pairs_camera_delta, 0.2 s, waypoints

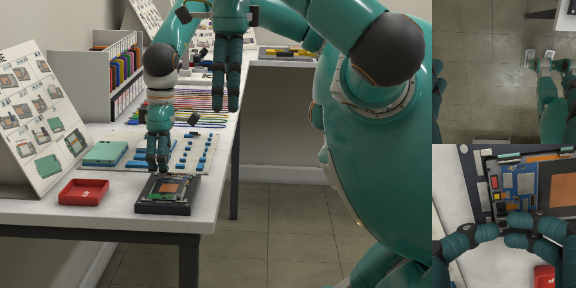R -117 56 1526, -2 97 25, -13 25 -96, 5, tips 0 -13 130, 12 11 131, -12 7 130. L 20 -80 1106, -2 96 26, 9 -26 96, 126, tips 0 75 145, 12 -74 147, -12 -74 147. Base. Camera 1251, 2 -96 -26

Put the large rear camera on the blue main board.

R: position x=-1 y=+3 z=+1 grip=-3 thumb thumb_x=+0 thumb_y=+2 thumb_z=-1 index index_x=+0 index_y=-3 index_z=-2 middle middle_x=+0 middle_y=+1 middle_z=+0 | L: position x=+0 y=+0 z=+1 | base forward=-1 left=+0 turn_left=+0.0
